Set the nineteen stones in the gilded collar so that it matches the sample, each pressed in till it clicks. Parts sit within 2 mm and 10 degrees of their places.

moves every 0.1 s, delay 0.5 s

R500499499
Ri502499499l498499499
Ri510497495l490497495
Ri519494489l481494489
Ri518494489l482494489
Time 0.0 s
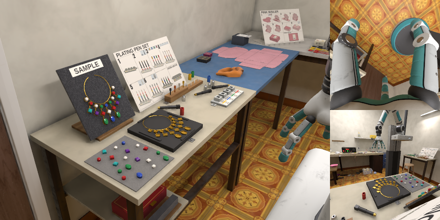C528 R587594380500600500436500423158t500410647i585472647m553573647r447573647l415472647e564447328

Ri516495489l484495489
Ri512496491l488496491
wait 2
R499500499500502500500
R499500499500513500500t500504500m498497500r502497500
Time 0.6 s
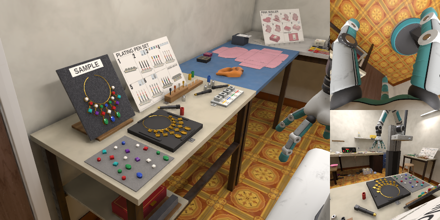C528 R587594380500600500436500423158t500410647i603466637m553573647r447573647l397466637e564447328

R499499499500524500500t500507500m496494500r504494500
R500499499500529500500t500510500m494492500r506492500
R500499499500528500500t500510500m494492500r506492500
R499499500500518500500t500509500m494492500r506492500
R499499500t500507500m494491500r506491500
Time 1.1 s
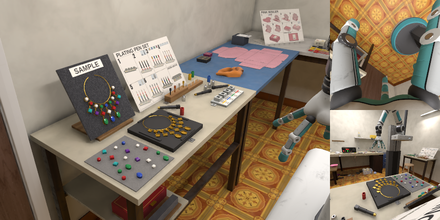C528 R587594380500600500433500426158t500410647i613463629m553573647r447573647l387463629e564447328

Rt500505500m494491500r506491500
Rt500505500m494491500r506491500
Rt500506500m493491500r507491500
Rt500507500m493491500r507491500
Rt500508500m493491500r507491500
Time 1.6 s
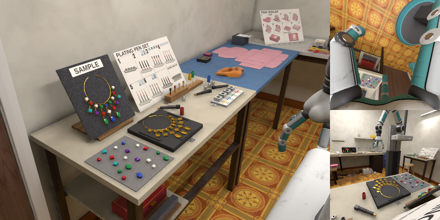C528 R587594380500600500408500461134t500425647i613463629m544561647r456561647l387463629e564447328

R499499498t500508500m493491500r507491500
Rt500508500m493491500r507491500
Rt500508500m493491500r507491500
R500499499t500509500m493490500r507490500
Rt500510500m493490500r507490500
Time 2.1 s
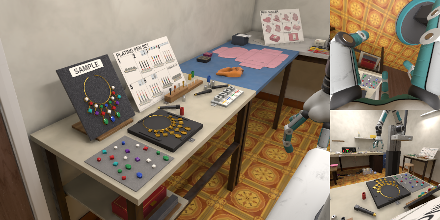C528 R587594380500600500408500460105t500434647i613463629m534547647r466547647l387463629e564447328

Rt500510500m493490500r507490500
Rt500511500m493490500r507490500 B501498500
Rt500511499m493490499r507490499 B503491500
Rt500511499 B506482500
Rt500511500m496495500r504495500 B510472500
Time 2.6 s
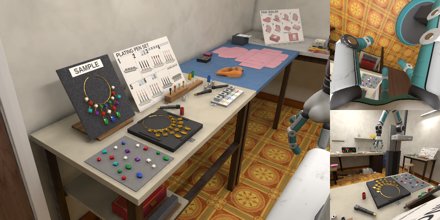C528 R587594380500600500408500460074t500448647i613463629m524533647r476533647l387463629e564447328

Rt500511500m497496500r503496500 B513463500
Rt500511500 B516455500
Rt500501499m498498499r502498499 B518449500
Rt500501499i498501502m498497499r502497499l502501502 B520444499
Rt500502500i500501500m500499500r500499500l500501500 B522440499
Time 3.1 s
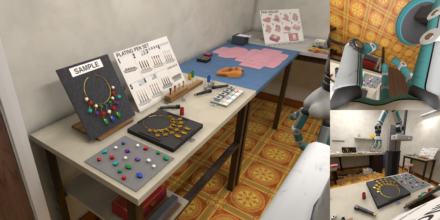C528 R589593385500600500408500460041t500465646i613463629m515520646r485520646l387463629e566447332

Ri500500499l500500499 B523438500
Rt500503501i501500499m501501501r499501501l499500499 B523437500
Rt500501500m499500500r501500500 B522437500
Rt500502499i498500502m499499499r501499499l502500502 B521439500
Rt500502500i500499500m500501500r500501500l500499500 B520443499
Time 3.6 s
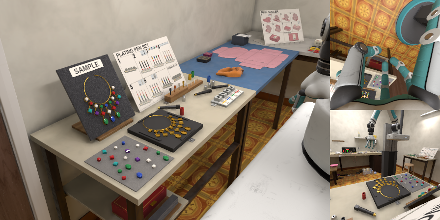C528 R599594412500600500408500460028t500473646i612464630m512516646r488516646l388464630e575447357

Rm501501500r499501500 B519448499
Ri501500499l499500499 B517454500
B514461500
B511469500
B508479500
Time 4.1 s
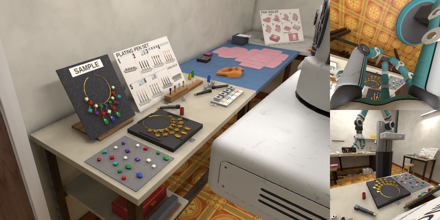C528 R612594446500600500408500460025t500478646i612464630m511516646r489516646l388464630e588447391

B504488500
hold
hold
hold
hold
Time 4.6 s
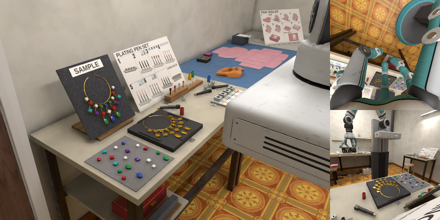C528 R620594468500600500408500460026t500479647i613463629m512517646r488517646l387463629e596446414

hold
R495499498500502500500
R488499496500504500500
R478499494500505500500
R469499492500506500500
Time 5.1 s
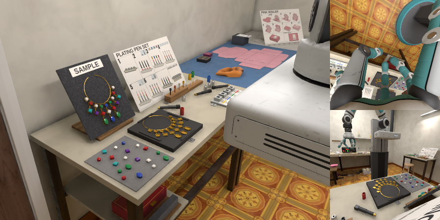C528 R621594469500600500408500460026t500479647i613463629m512517646r488517646l387463629e598446417

R459499490500506500500
R452499489500506500500
R449500488500507500500
R449499488500507500500
R450500488500506500500
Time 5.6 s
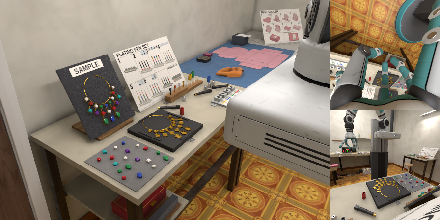C528 R614594468500600500406499466026t500479647i613463629m512517646r488517646l387463629e595446417

R450500488500506501500
R449501487500507501500
R449501488500507501500
R450503488500506501500
R450504488500506501500
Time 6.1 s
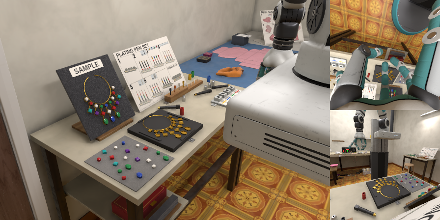C528 R588593462501600500402501478026t500479647i613463629m512517646r488517646l387463629e583442414

R450504488500507501500
R450505489500507501500
R450507489500506501500
R450508489500506501500
R451509489500507501500
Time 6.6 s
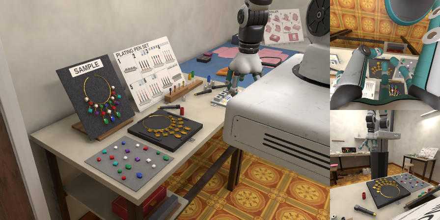C528 R560595456501600500400501491026t500479647i613463629m512517646r488517646l387463629e569440412

R451510488500507501500
R451511489500506501500
R451513489500506501500
R452515489500507501500
R453516489500507501500
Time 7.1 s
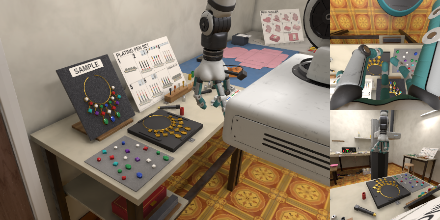C528 R532599450501600500400501503026t500479647i613463629m512517646r488517646l387463629e553443412

R454517490499506501500
R454519490499506501500
R455522490500507501500
R457524490500507501500
R459527490500506501500
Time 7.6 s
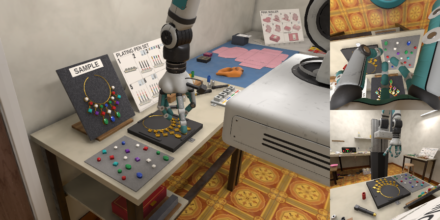C528 R505606443501600500401501516026t500479647i613463629m512517646r488517646l387463629e536450411

R461530491500506501500
R464534492500506501500
R469537493500507502500
R478537495500507502500
R486534497500506501500
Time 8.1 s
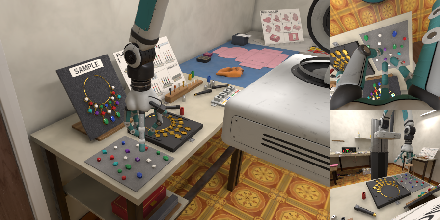C528 R480618438501600500404501529026t500479647i613463629m512517646r488517646l387463629e519463410

R493526499500505501500
R499517500501504501500
R501508500
hold
hold
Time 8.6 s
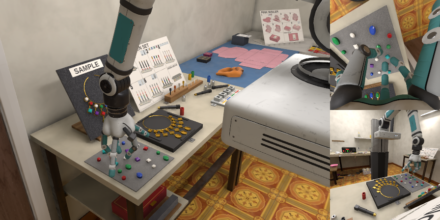C528 R463638434501600500409501540026t500479647i613463629m512517646r488517646l387463629e505483410

hold
hold
hold
R503499501
hold
hold
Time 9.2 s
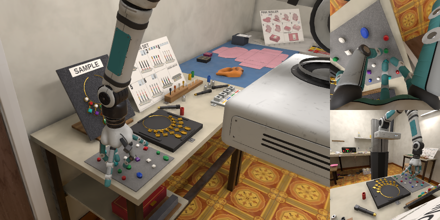C528 R461645434500600500411500545026t500479647i613463629m512517646r488517646l387463629e502491410

hold
R500501499
R499504497499500500500
R499508497
R500509498
R500505499
R501501500
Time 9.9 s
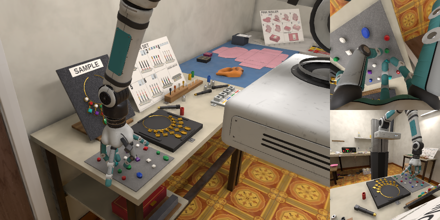C528 R462645434500600500411500545026t500479647i613463629m512517646r488517646l387463629e502491410

hold
hold
R501504500t500502500m499499500r501499500
R501508500t500505500m497496500r503496500
R501508500t500505500
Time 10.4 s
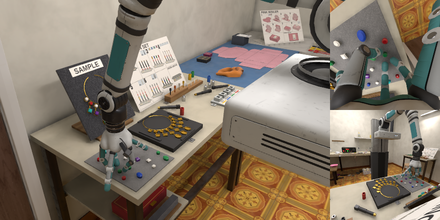C528 R461649433500600499411500545026t500479647i613463629m512517646r488517646l387463629e501495410

R501504500t500505500m497496500r503496500
R501502500t500505500m497496500r503496500
Rt500505500m497496500r503496500
Rt500503499m499499499r501498499
Rt500505498i496501503m498497499r502497499l504501503
Ri495502505l505502505
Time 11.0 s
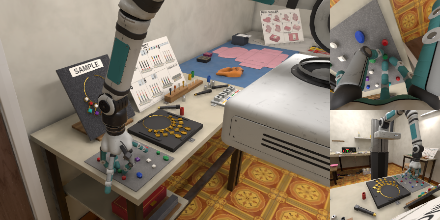C528 R461651433500600499411500545019t500483647i613463629m511514647r489514647l387463629e500497410

R500501501i495501504r502498499l505502504
R500496501i495502504l505502504
R501490502501501501500
R507481508501504500500i497501502m498498498l503501502
R514477517500507500500
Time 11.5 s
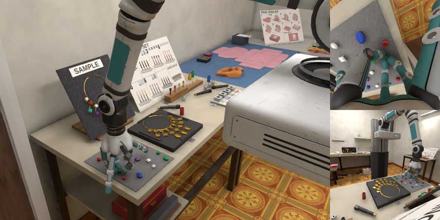C528 R461651433501600499411501545012t500486647i612464630m508511646r492511646l388464630e500498410

R521480528500511501500
R526487537500513500500
R529493541500514500500
R530498542500514500500
R530499541500514500500
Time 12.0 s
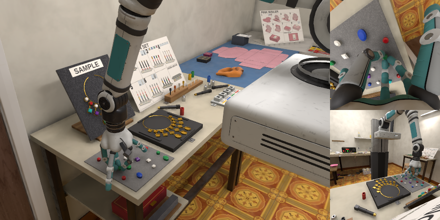C528 R462647434500600500412500547011t500487647i605466635m508511647r492511647l395466635e502494411

R530499541500514500500
R530499542500514500500
R530499542500514499500
R529499541501514499500
R529500540501513500500
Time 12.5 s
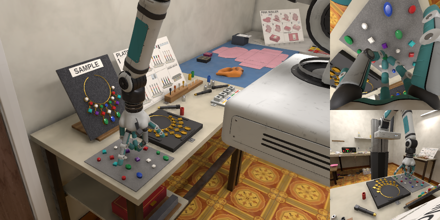C528 R475641454500600500425500567011t500487647i604466636m508511647r492511647l396467636e512489422

R526500536500513500500
R522499531500514500500i499500501r502497498
R516500522501512500500
R510501513501509500500
R505501506
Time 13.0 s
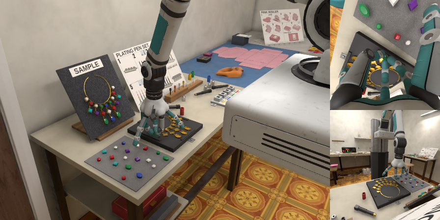C528 R491641477500600499446501584011t500487647i604466636m508511647r492511647l396467636e524492435

hold
hold
hold
hold
hold
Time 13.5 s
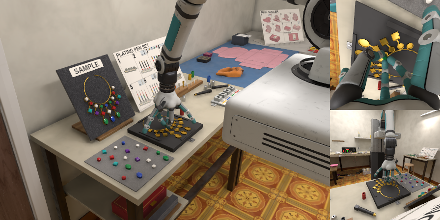C528 R502642491500600499466500594010t500487647i604466637m508511646r493511646l396467636e531496441

R499499499
hold
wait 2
R501505500
R501510501500501500500
R501510500
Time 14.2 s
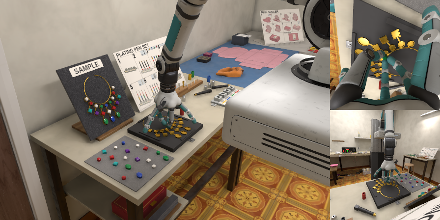C528 R502642492500600500467500594010t500487647i603466637m508511646r493511646l396467636e532496441

R501505500500500500500
R501502499
hold
hold
R501500499500501500500t500502499m499499500r501498499
